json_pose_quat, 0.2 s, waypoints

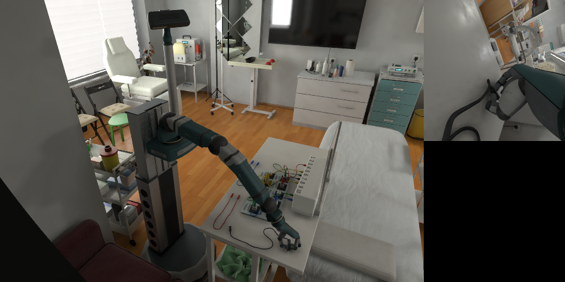R 813 -82 848, 12 -34 -93, 94 33 1, 2, tips 18 35 106, 18 59 107, 7 44 67. Base. Camera 1026 -962 1915, -51 71 -49, 82 57 -3
{"arm": {"position": [0.813, -0.082, 0.848], "rotation": [0.150, 0.569, 0.802, -0.103], "gripper": 0.002, "thumb": [0.018, 0.035, 0.106], "index": [0.018, 0.059, 0.107], "middle": [0.007, 0.044, 0.067]}, "base": [0.000, 0.000, 0.000]}

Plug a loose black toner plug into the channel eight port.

{"arm": {"position": [0.814, -0.083, 0.847], "rotation": [0.230, 0.489, 0.830, -0.138], "gripper": 0.001, "thumb": [0.018, 0.036, 0.106], "index": [0.018, 0.059, 0.108], "middle": [0.007, 0.044, 0.070]}}
